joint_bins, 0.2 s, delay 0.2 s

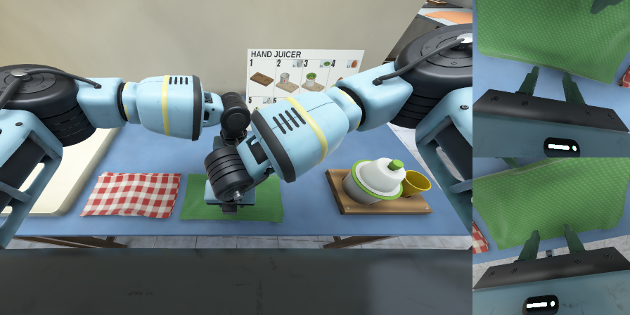R joints 128 6 -112 119 -96 69 -66, 348 13 55, 11 0 -99, -2 -100 0, 48. L joints 120 12 -105 92 98 -76 -102, 465 7 58, -9 0 -100, -1 100 0, 47. Torso joints 400. Base. Head 0 54. Camera 189 0 495, 59 0 -81, 0 -100 0

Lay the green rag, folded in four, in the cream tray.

124 127 125 126 124 126 129 111 125 128 126 129 125 131 130 110 128 128 128 128 128 128
